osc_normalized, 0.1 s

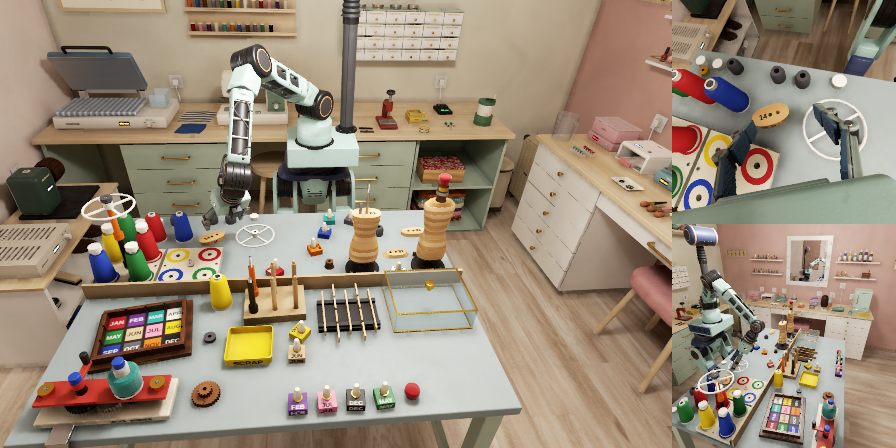R 406 -306 947, -51 -28 -81, -49 87 0, 98. Base. Camera 1508 -73 1683, -82 9 -57, 9 100 3

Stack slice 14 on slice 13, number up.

[-0.025, -0.080, -0.037, -0.015, 0.026, 0.028, -0.42, 0.000, 0.000, 0.000]
